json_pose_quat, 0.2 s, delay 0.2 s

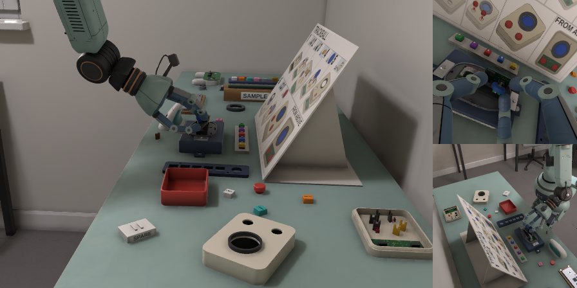R 475 226 68, 84 -18 -51, -25 -97 -6, 30, tips 0 -36 146, 14 8 146, -15 8 146. Base. Camera 271 -725 375, 24 91 -35, 97 -24 2
{"arm": {"position": [0.475, 0.226, 0.068], "rotation": [0.036, 0.861, -0.126, 0.492], "gripper": 0.030, "thumb": [0.000, -0.036, 0.146], "index": [0.014, 0.008, 0.146], "middle": [-0.015, 0.008, 0.146]}, "base": [0.000, 0.000, 0.000]}

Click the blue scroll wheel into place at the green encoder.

{"arm": {"position": [0.461, 0.232, 0.079], "rotation": [0.039, 0.882, -0.118, 0.456], "gripper": 0.017, "thumb": [0.000, -0.029, 0.146], "index": [0.008, 0.005, 0.147], "middle": [-0.008, 0.005, 0.146]}}
